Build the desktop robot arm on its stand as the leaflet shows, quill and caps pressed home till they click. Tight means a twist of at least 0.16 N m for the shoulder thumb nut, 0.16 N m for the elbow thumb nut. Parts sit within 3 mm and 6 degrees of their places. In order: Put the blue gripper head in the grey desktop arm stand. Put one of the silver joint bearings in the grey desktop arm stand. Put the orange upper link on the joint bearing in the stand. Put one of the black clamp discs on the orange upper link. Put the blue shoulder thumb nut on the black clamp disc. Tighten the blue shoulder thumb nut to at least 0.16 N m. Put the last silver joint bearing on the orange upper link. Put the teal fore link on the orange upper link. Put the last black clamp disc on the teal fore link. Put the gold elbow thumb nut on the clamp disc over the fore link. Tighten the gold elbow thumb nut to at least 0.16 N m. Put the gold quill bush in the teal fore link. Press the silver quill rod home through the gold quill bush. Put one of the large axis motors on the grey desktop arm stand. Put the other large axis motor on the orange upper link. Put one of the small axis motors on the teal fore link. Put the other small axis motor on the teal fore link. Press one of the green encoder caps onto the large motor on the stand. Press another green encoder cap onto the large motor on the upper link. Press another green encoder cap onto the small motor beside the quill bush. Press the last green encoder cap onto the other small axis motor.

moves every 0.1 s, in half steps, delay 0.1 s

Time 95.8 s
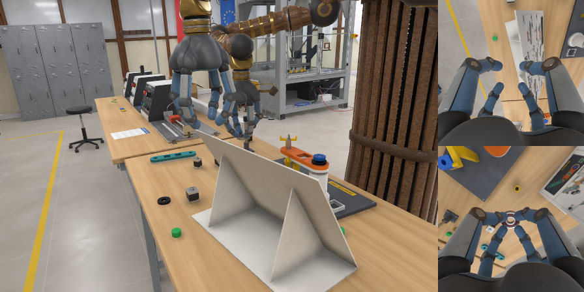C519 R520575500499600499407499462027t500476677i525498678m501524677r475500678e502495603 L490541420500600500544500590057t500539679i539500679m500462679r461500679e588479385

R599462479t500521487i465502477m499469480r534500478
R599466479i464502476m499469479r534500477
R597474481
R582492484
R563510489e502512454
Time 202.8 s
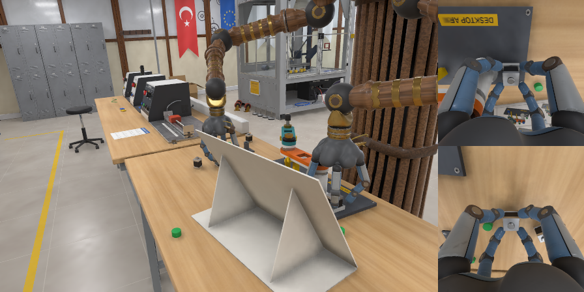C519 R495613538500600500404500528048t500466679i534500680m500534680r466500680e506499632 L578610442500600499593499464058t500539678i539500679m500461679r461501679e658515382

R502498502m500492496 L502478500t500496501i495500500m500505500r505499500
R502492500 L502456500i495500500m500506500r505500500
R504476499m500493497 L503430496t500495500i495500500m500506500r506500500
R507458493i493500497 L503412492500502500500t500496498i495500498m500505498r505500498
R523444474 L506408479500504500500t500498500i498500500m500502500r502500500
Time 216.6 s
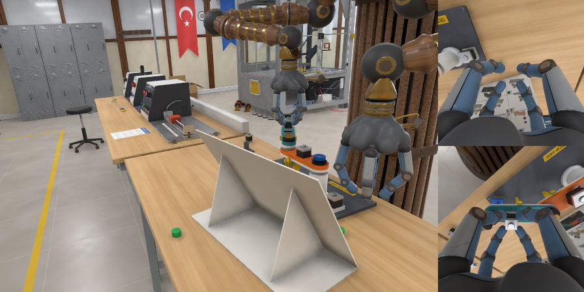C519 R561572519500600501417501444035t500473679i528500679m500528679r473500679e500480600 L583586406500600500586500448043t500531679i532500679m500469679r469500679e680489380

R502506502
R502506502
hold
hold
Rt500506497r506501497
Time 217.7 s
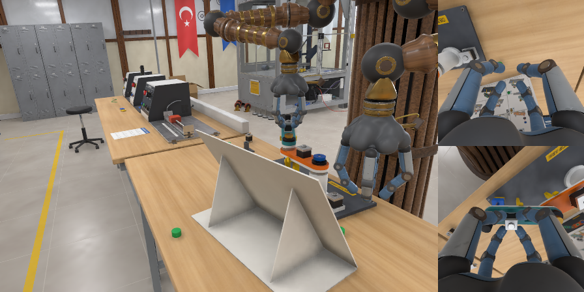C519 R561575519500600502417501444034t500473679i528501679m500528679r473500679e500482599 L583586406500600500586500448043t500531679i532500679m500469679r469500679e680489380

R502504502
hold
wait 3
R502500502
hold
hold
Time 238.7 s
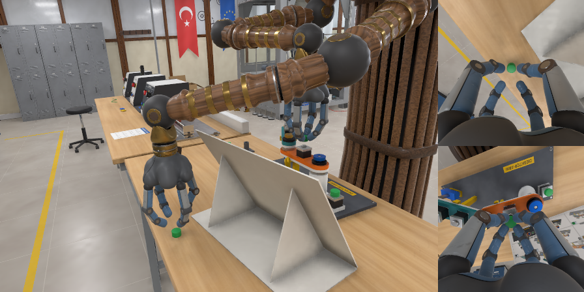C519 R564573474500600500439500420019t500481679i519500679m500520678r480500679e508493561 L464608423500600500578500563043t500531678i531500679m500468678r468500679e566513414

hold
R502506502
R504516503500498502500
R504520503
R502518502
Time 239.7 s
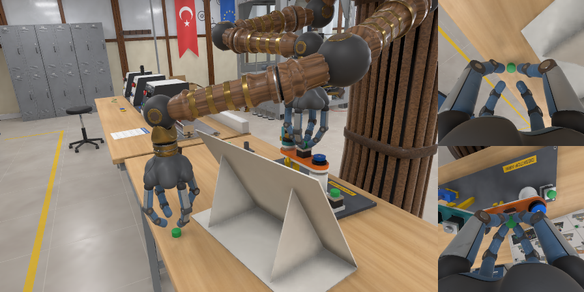C519 R564578474499600500440499420019t500481678i519500679m500520678r480500679e509495561 L464608423500600500578500563043t500531678i531500679m500468678r468500679e566513414

hold
R502510502
R502502502
R502496502
R502492502
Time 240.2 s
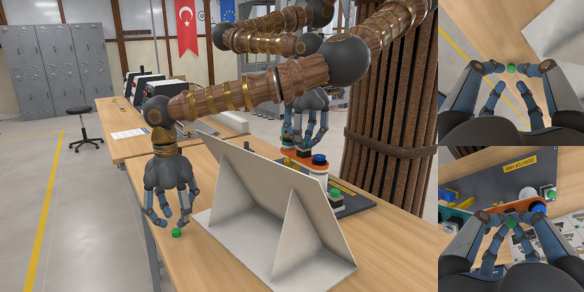C519 R564578474499600500440500420019t500481678i518500679m500520678r480500679e509495561 L464608423500600500578500563043t500531678i531500679m500468678r468500679e566513414

R502496502
R501500504
hold
hold
hold
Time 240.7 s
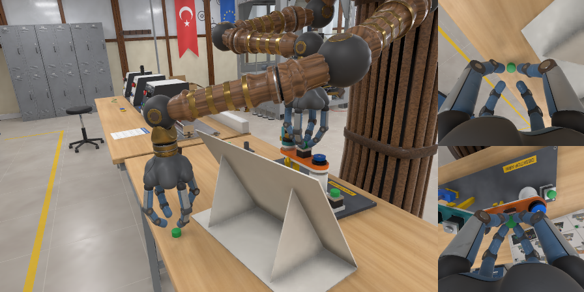C519 R564578474499600500440499420019t500481678i519500679m500520678r480500679e509495561 L464608423500600500578500563043t500531678i531500679m500468678r468500679e566513414

Rt500506497i490500495m500491496r510500495 L502514502t500498500i497500500m500502500r503500500
Rt500502499i496500499m500497499r503500499 L502528502t500496500i495500500m500504500r505500500
Rt500499500i501500500m500501500r499500500 L504532503i495500500
Rt500499500i501500500m500501500r499500500 L502526502t500496500i494500500m500504500r505500500
R502500502t500498499i502500499m500502499r498500499 L504522503t500496500i494500500m500504500r505500500
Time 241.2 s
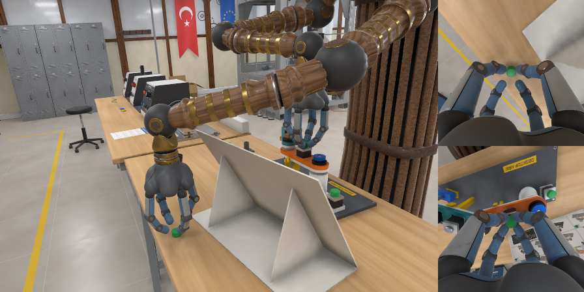C519 R564578474499600500440500420022t500480679i520501680m500522679r479500679e509495561 L464614423500600500578500563036t500528678i527500679m500472679r473500679e566516416

Rt500498500i502500500m500502500r498500500 L502516502t500496501i494500500m500504501r505500500
Rt500494500i507500500m500506500r494500500 L502510502t500496501i494500500m500504501r505500500
Rr495500500 L502506502t500495500i494500500m500505500r505500500
Rm500503500 Lt500494500i494500500m500506500r506500500
Lt500499499i499500499m500506499r500500499
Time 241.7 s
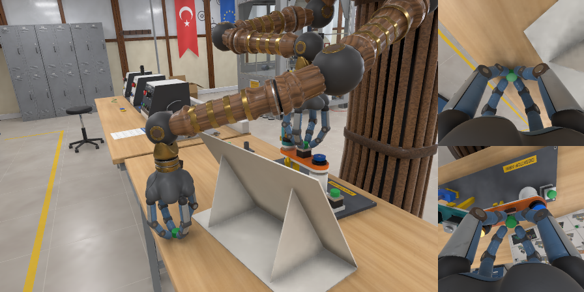C519 R564578474499600500440500420033t500474678i526501679m500527678r473500679e509495561 L464618423500600500578500563024t500522680i520500680m500478679r479500680e565518418

Lt500500499m500506500r500500499
Lt500496498i494500497m500503498r506500497
R502494502t500496500i503500499m500503500r497500500 Lt500492497i489500496m500506496r511500496
R501476504t500495500i504500499m500504500r496500500 L503498505t500489496i485500494m500510494r515500494
R497454506 L504492503t500489495i484501493m500512494r515501493
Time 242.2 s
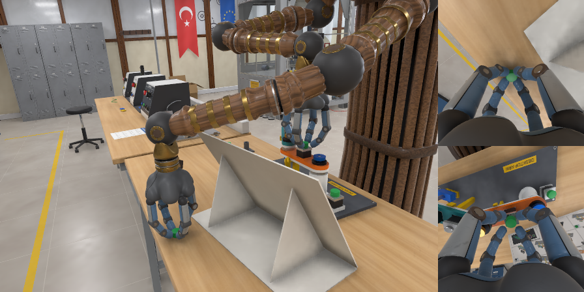C519 R564577474499600500440500420037t500471678i529500679m500528678r471500679e509495561 L464618422500600500578500563020t500521679i519499680m500481679r479499680e565518418

R487436514e487460518 L504472503i485501492m500513493
R477432528 L502448502e498474489
R459452546 L502418502e502458480
R442478563 L502398502e502452478
R432504573 L500388502e502448480
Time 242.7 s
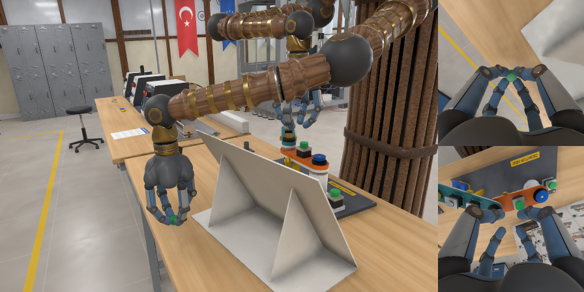C519 R557563481499600499440499420043t500469678i531500678m500531679r469500679e505486569 L465605422499600500578501563019t500520679i518499680m500481679r479499680e567513413

R429522577 L502388502e497452485
R433532580 L502388502e498448487
R439534583 L501388504e495446491
R444536588 L507386507e497448491
R449536591 L512388514e497452493
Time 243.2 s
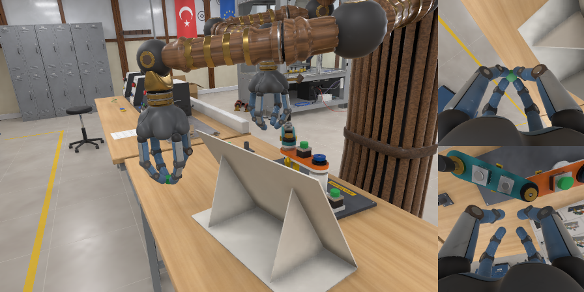C519 R538570503500600499440499420043t500469678i531500678m500531679r469500679e500488597 L465575423499600500578501563019t500520679i518499680m500481679r479499680e569498406

R455536594 L522396524e499454492
R459536596 L533404534e508456487
R462536597 L545422545
R464536597 L553440556
R468536598502502498500e527506600 L563460566
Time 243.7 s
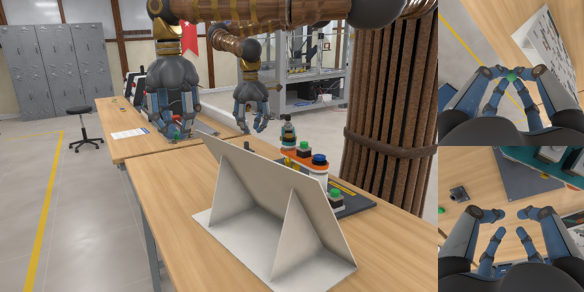C519 R527581529500600499440499420043t500469678i531500678m500531679r469500679e503491627 L473550431499600499578501563019t500520679i518499680m500481679r479499680e573486400

R468536600e532500597 L572476576i485502492m499512494r515502492
R470534600e536496596 L575492580
R470534598e540498592 L577504581e514510490
R470536598e545498589 L579510581e514514490
R472536601e548496584 L577514581e509520495
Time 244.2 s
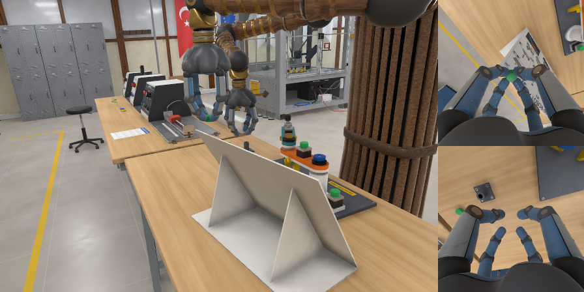C519 R518591557501600500440500420043t500469678i531500678m500531679r469500679e514492655 L493546451499600499578501563019t500520679i518499680m500481679r479499680e580485395

R472536599e549492578 L577518581e502526500
R470536598e550492572 L579518581e500522502
R470536598e551492568 L579516579e497520504
R473534597e550492560 L577516579e490520508
R474532591e548494551 L577516581e483524513
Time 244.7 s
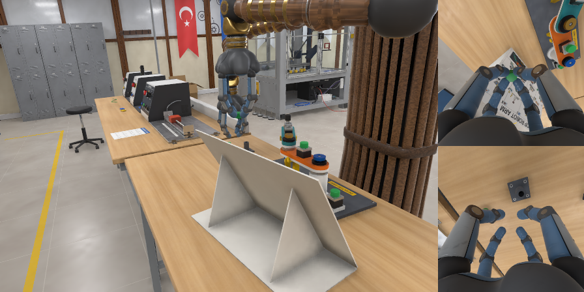C519 R511602585501600500440500420043t500468678i531500678m500531679r469500679e529490677 L515551473499600499578501563019t500520679i518499680m500481679r479499680e582490393

R477528581e541494542 L577516581e479520517
R483522562e529496530 L577516579
R489514541e517498517 L577516579
R495506519e505500505 L577516579
L578516577
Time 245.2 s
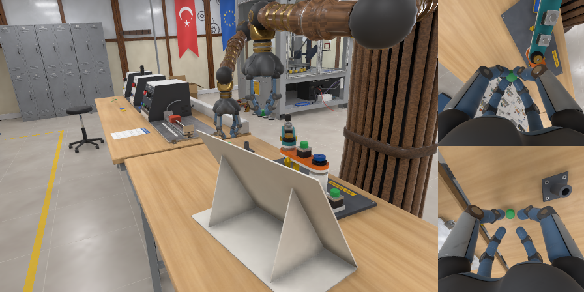C519 R506608602501600500440500420043t500468678i531500678m500531679r469500679e539489687 L536555494499600499578501563019t500520679i518499680m500481679r479499680e577494398

L580516577i485503492m500512494r515502492
L578518577
L573520572
L562522562e459522548
L544526540
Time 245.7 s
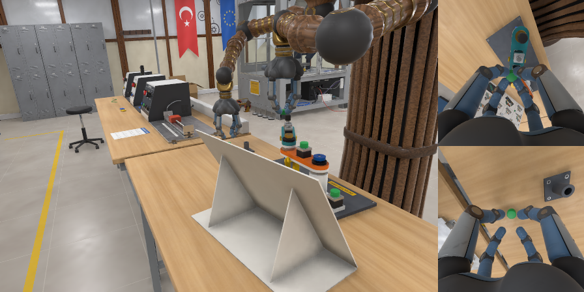C519 R505608602500600500439500420043t500468678i531500678m500531679r469500679e540488687 L556561515499600499578501563019t500520680i518500680m500481679r479500680e565502411

L525526521
L511516506
hold
L502500498
hold
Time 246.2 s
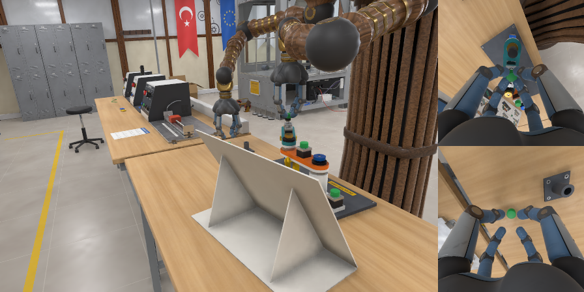C519 R505608602500600500440500420043t500468678i531500678m500531679r469500679e540488687 L561565519500600500578500563019t500520680i518500680m500481679r479500680e561505416

hold
hold
L503500496
R503496496
hold
hold
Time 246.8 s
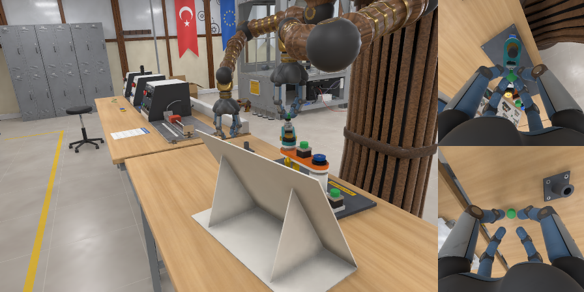C519 R506608602500600500440500420043t500468678i531500678m500531679r469500679e540488687 L561565519500600500578500563019t500520680i518500680m500481679r479500680e562505416

hold
L502506498498500502500
L502514498
L502518498m500511494r515503492
L502518498
L502518498
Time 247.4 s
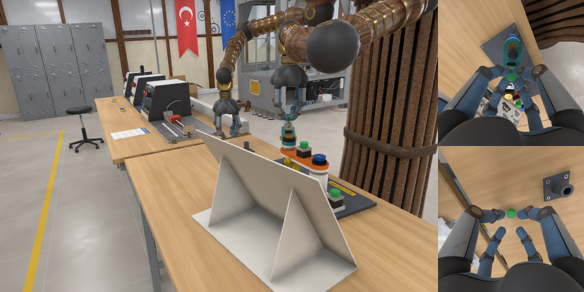C519 R505608602500600500439500420043t500468678i531500678m500531679r469500679e539488687 L561568519500600499578501563019t500520680i518500680m500481679r479500680e562507416

L502518498
L502518498
L502520498
R502500498 L502518498i485500492m500512494r515500493
hold
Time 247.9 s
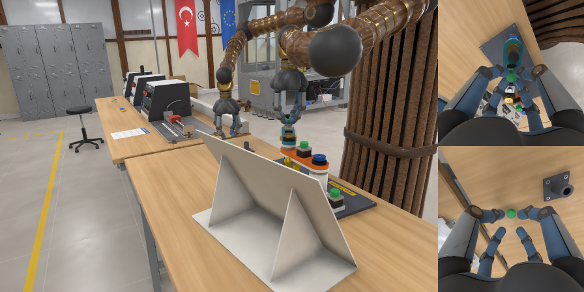C519 R506608602500600500439500420043t500468678i531500678m500531679r469500679e539488687 L560571519499600499578501563019t500520679i518500680m500481678r479500679e563509416

L502508498
L503500496
L502496498e496488499
L504492499e496488501
L504494499
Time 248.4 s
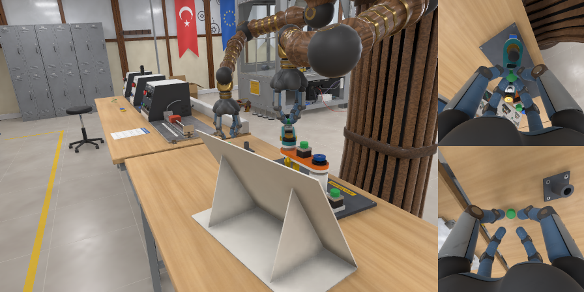C519 R506608602500600500440500420043t500468678i531500678m500531679r469500679e539489687 L560570519500600499578501563019t500520679i518499680m500481679r479499680e562508416

L504500499
L502502498
hold
hold
hold
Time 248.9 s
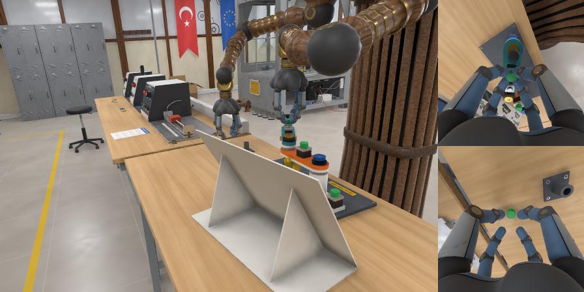C519 R506608602500600500439500420043t500468678i531500678m500531679r469500679e540488687 L561570519499600499578501563019t500520679i518499680m500481679r479499680e562508416

R502514498t500504500i496500500m500496500r505500500 Lt500495498i492501497m500507497r508500497
R502528498 Lt500501500i499500500m500501500r501500500
R502532498t500504500m500496500r505500500 Li501500500m500499500r499500500
R504528499t500504500i496500500m500495500r505500500 Lt500502499i501500499m500499499r498500499
R504522501t500504500i496500500r505500500 Lt500502499i502500499m500498499r498500499
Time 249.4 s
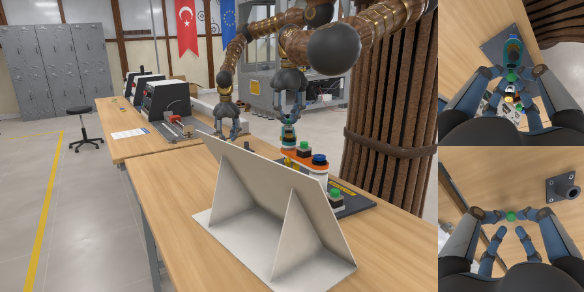C519 R506613602501600500440500420035t500472678i528500678m500528679r473500679e539492687 L560570519499600499578501563022t500521680i519499681m500479680r478499681e562507416

R502518498t500504500i496500500m500495500r505500500 Lt500503500i503500500m500497500r497500500
R502512498t500504500i496500500m500495500r505500500 Lt500506500i509501499m500493500r494501499
R502506498t500504500i496500500m500495500r505500500 Lt500504500i507501499m500495500r496501499
Rt500504500i496500500m500495500r506500500
R502500498t500499500i495500500m500498500r503500500
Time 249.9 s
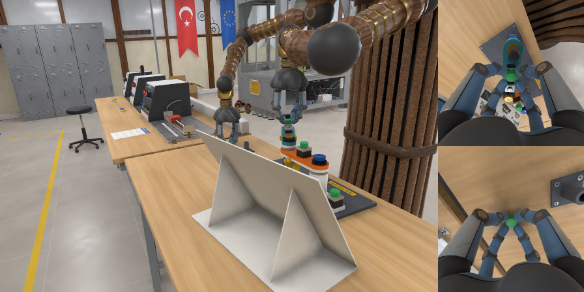C519 R506618602500600500439500420023t500479679i523500679m500521679r480500679e539496686 L560570519499600499578501563033t500527679i526499679m500474679r473500679e562508416

Rt500502499i497499499m500497498r504500498
Rt500505497i493500496m500492495r508500495
Rt500508496i489500494m500488494r513500493 L502496498i499500500
R502498500t500507497i491500495m500491495r511500494 L503480496r501500500
R502492500t500505498i493500496m500493497r508500496 L503462492
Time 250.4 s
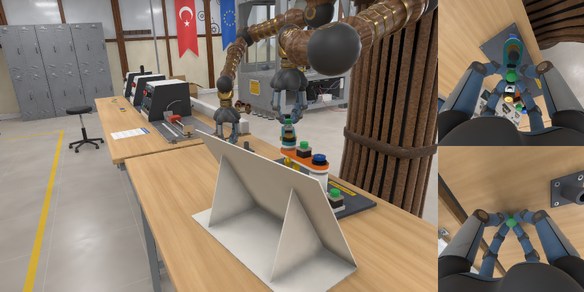C519 R506618602500600500439500420020t500480678i521500679m500519678r481500679e539496686 L560570519499600499578501563035t500527679i528500679m500473679r472500679e562507416

R503474496e496480501 L501452474
R508454491e494468501 L497454449
R517434473500502500500e490466498 L494466422
R529424452500504500500e482470489 L492480405
R540428436500506500500t500506497i491500496m500492496r509500495e472482475 L492490399
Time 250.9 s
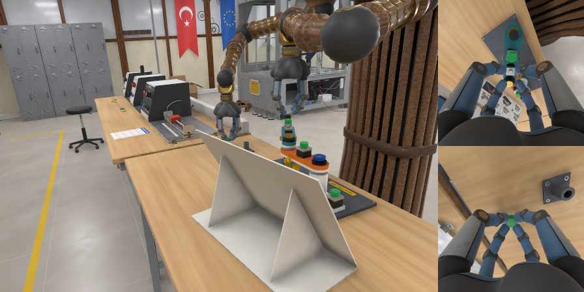C519 R507609600500600500439500421020t500480679i521500678m500519679r482500679e539490686 L559559509499600499578501563035t500527679i527500679m500473679r473500679e569500406

R544438424500508500500i490500495m500491495r511499494e464492465 L490498399
R547446421500508500500t500507496i489500494m500489494r512499493e457500456 L488502398
R549452417500508500500e451506445 L488504398500500500500
R552454416500510498500m499490495r511500494e448510438 L490506399
R552456416500510498500e447508434 L492506399
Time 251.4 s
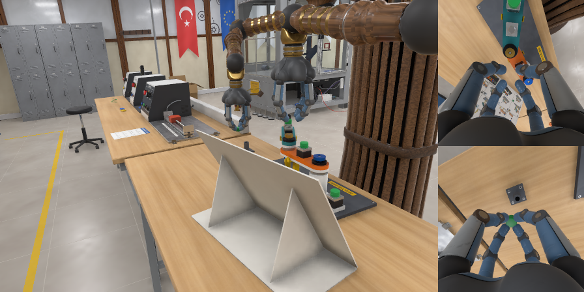C519 R518592579499600500433499425019t500480678i521500678m500519678r482500679e529487677 L555559480500600500578500562035t500527679i527500679m500473679r473500679e598497386

R552456416500508500500 L492506399
R552456416500508500500 L490504399500500500500
R549456417500508500500 L490504399
R549456417498508500500e453506408 L489506401e567486488
R551458418498508500500e457504401 L491510411
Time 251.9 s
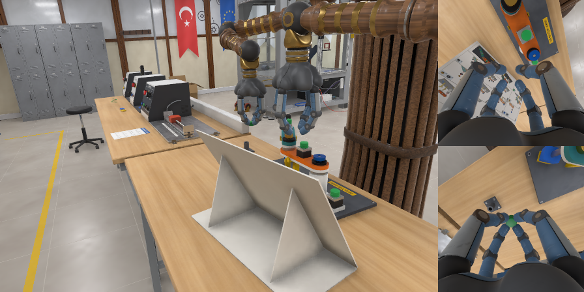C519 R531580556499600500427500431019t500480678i521500678m500519678r482500679e514490656 L551561452500600501578499562035t500527679i527500679m500473679r473500679e624496377

R549458419500508500500e460502395 L493516424
R549456419500508498500e464498392 L495520450
R549456417498510498500e473498392 L498522475
R551458420498510500500e479498389 L499514494
R551458420498508500500e483490389
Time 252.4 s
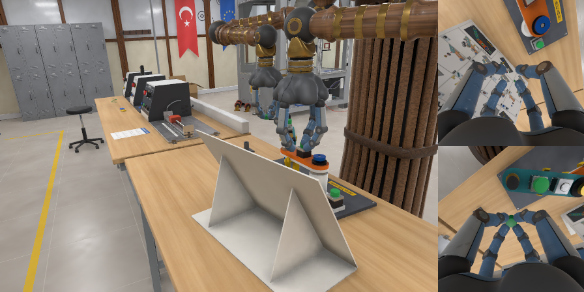C519 R544568532500600500421500438019t500480678i521500678m500519678r482500679e503490627 L549566434500600501578499562035t500527679i527500679m500473679r473500679e635495376

R550464422500508500500
R548470423500508500500
R540488434498506500500
R531508453498504500500
R518522477
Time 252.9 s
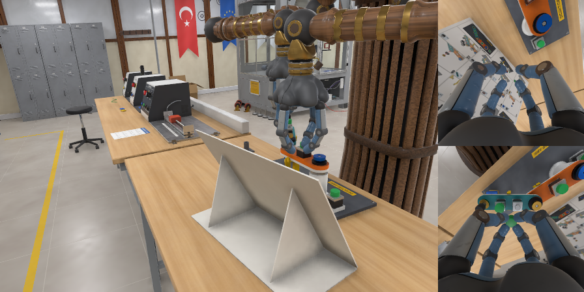C519 R556560510500600501417500444019t500480678i521500678m500519678r482500679e500488597 L549566434500600500578500562035t500527679i527500679m500473679r473500679e635495376

R507528493498502500500t500506497i491499495m500492496r509500495e501512492
R502518500t500505497i492499496m500494497r508500496e500506502
Re499504504
Rt500505498i493500497
hold
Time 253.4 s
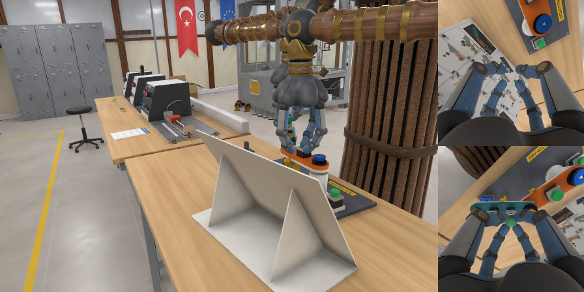C519 R559565506500600500416500446020t500480678i521500678m500519678r482500679e501491592 L548566434500600500578500562035t500527679i527500679m500473679r473500679e635496376

hold
L502498502
R501500504 L501498504
R501500506 L501496506
hold
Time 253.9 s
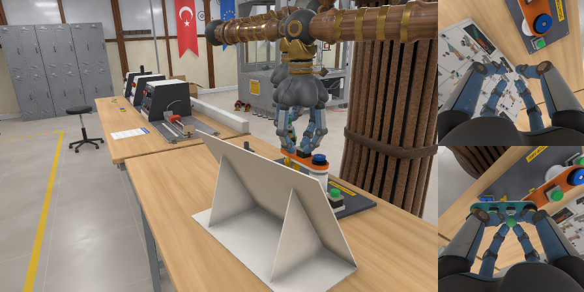C519 R559565506500600500416500446020t500480678i521500678m500519678r482500679e501491592 L549566434500600500578500562035t500527679i527500679m500473679r473500679e635496376

hold
hold
R500506502
R500516502
R500520502
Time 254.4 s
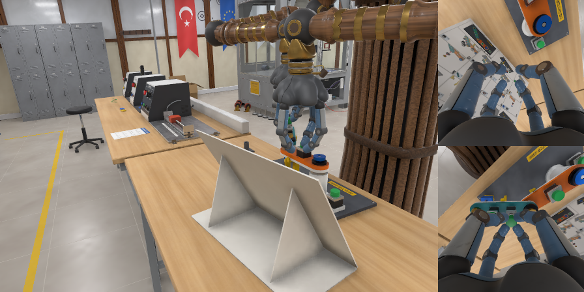C519 R558566507500600500416500446020t500480678i521500678m500519678r482500679e501491593 L548566434500600500578500562035t500527679i527500679m500473679r473500679e635496376

R502518502
R504518503
R504518503
R502518502i492499496r507499496
R502520502t500506497i491499496m500493497r509499496
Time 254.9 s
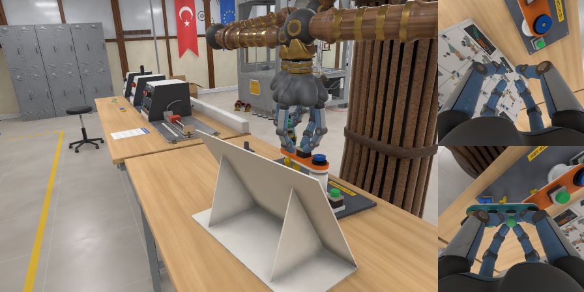C519 R558571506500600500416500446019t500480678i521500678m500519678r482500679e501495593 L548566434500600500578500562035t500527679i527500679m500473679r473500679e635496376

R502518502t500507496i490499495m500492496r510499495
Ri490500495m500489495r512500494
R502508502
R501498504
R502494502 L502498502
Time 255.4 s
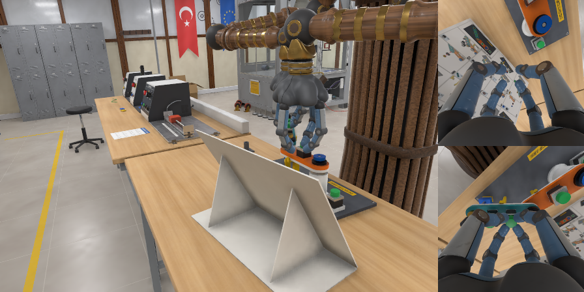C519 R558571506500600500416500446019t500480678i521500678m500519678r482500678e501495593 L548566434500600500578500562035t500527679i527500679m500473679r473500679e635496376

R502490502
R502492502t500504498i493500497m500493496r508500496
R501500504
hold
Rt500505498
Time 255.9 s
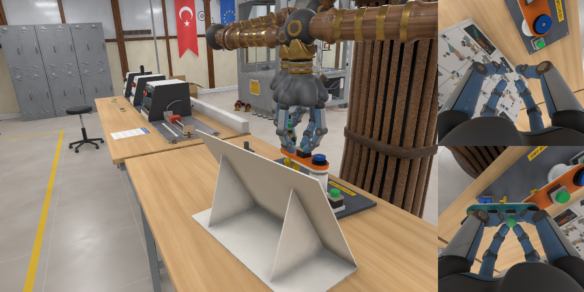C519 R558570507500600500416500446020t500479678i521500678m500519678r482500678e501495593 L549566434500600500578500562035t500527679i527500679m500473679r473500679e635496376

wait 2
Rt500502499i496500498m500496498r504500498 L502498502
R502496502t500500499i499500500m500499500r501500500
Rt500499500i501500500m500501500r499500500
R502494502t500498500i502500500m500502500r498500500e498490500
R501480504i502500499m500502499r498500499
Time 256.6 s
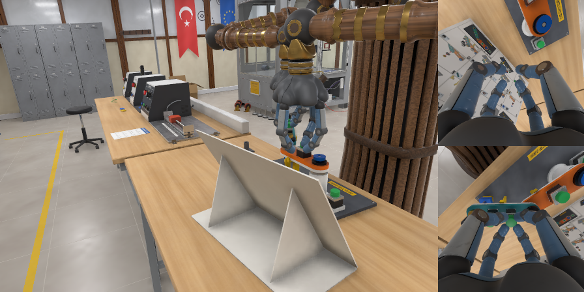C519 R558570507500600500416500446022t500478678i522500679m500520679r480500679e501495593 L549566434500600500578500562035t500527679i527500679m500473679r473500679e635496376

R498464510t500497500i503500500m500503500r497500500
R490454533t500492500i509500500m500509500r489500500
R480452557t500486501i514500501m500515501r484500501
R470454576t500486500i514500500m500516500r484500500e494468590
R467458585t500491500i509500500e501468600
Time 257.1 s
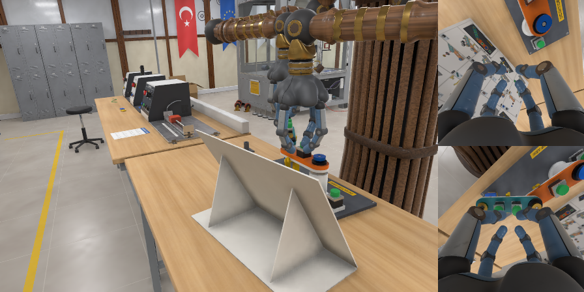C519 R556561513500600500416500446039t500469679i531500678m500529678r471500679e500489601 L549566434500600500578500562035t500527679i527500679m500473679r473500679e635496376

R466462589i504500500m500506500e507476607
R464464587e513474612
R464466587
R466468587
R470476578
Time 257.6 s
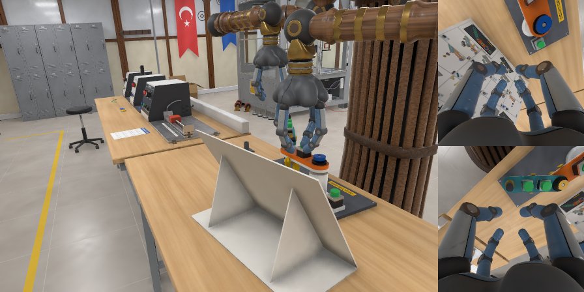C519 R546550537500600499416499446059t500460679i539500679m500540678r461500679e504481632 L548566434500600500578500562035t500527679i527500679m500473679r473500679e635496376

R474486565
R482502542
R492512521
R499510508
hold
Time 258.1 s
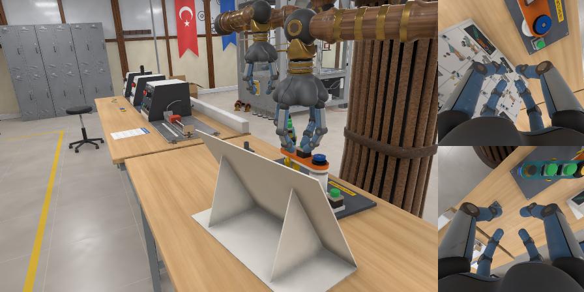C519 R541548551500600499416500446059t500460679i539500679m500540678r461500679e511481651 L549566434500600500578500562035t500527679i527500679m500473679r473500679e635496376

R502500502
hold
hold
hold
hold
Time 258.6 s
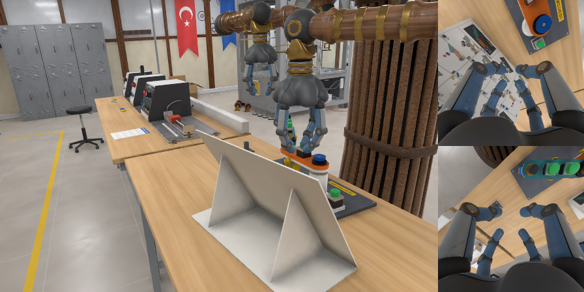C519 R540549551500600500416500446059t500460679i539500679m500540678r461500679e511481651 L549566434500600500578500562035t500527679i527500679m500473679r473500679e635496376

hold
hold
hold
hold
hold
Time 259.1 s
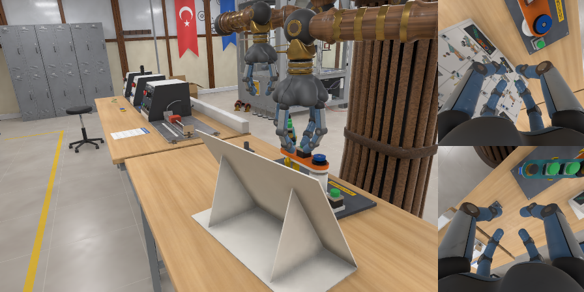C519 R540549551500600500416500446059t500460679i539500679m500540678r461500679e511481651 L548566434500600500578500562035t500527679i527500679m500473679r473500679e635496376

done
